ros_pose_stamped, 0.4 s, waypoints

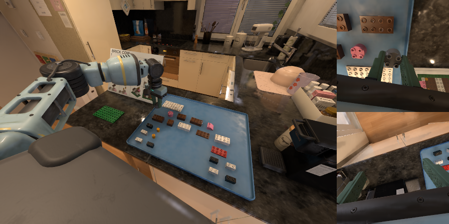R 289 -286 1168, 0 0 -100, 0 100 0, 110. L 554 345 978, 1 0 -100, 11 99 0, 30. Base. Head 30 43. Camera 150 40 1385, 64 36 -68, 49 -87 0
right_pose: {position: {x: 0.2891, y: -0.2861, z: 1.1680}, orientation: {x: 0.000, y: 1.000, z: 0.000, w: 0.001}}
right_gripper: {position: 0.1100}
left_pose: {position: {x: 0.5541, y: 0.3448, z: 0.9783}, orientation: {x: 0.054, y: 0.999, z: 0.002, w: 0.002}}
left_gripper: {position: 0.0296}
base: {forward: 0.0000, left: 0.0000, turn_left: 0.000}
head: {pan: 0.518, tilt: 0.750}

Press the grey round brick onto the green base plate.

right_pose: {position: {x: 0.2889, y: -0.2856, z: 1.1681}, orientation: {x: 0.000, y: 1.000, z: 0.000, w: 0.001}}
left_pose: {position: {x: 0.5025, y: 0.4273, z: 0.9862}, orientation: {x: 0.287, y: 0.958, z: 0.003, w: -0.002}}
left_gripper: {position: 0.0202}
base: {forward: -0.0001, left: 0.0001, turn_left: 0.000}
